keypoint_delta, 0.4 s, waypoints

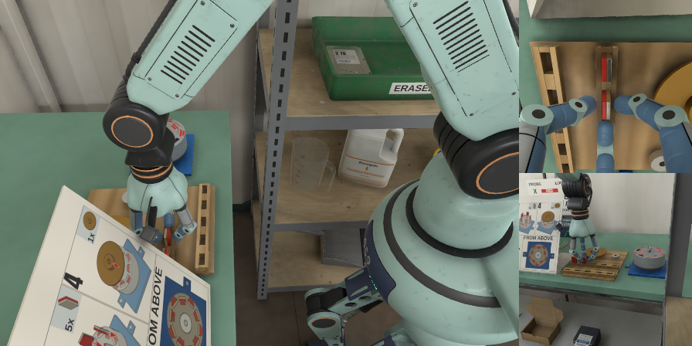R -140 548 385, 1 100 0, -90 1 43, 22, tips 0 -19 147, 16 9 147, -17 9 147. Base. Camera 584, 3 72 69, 100 -4 0

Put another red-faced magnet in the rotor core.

R500500500489500505511500494t500509500i492496500m500501500 B500500500
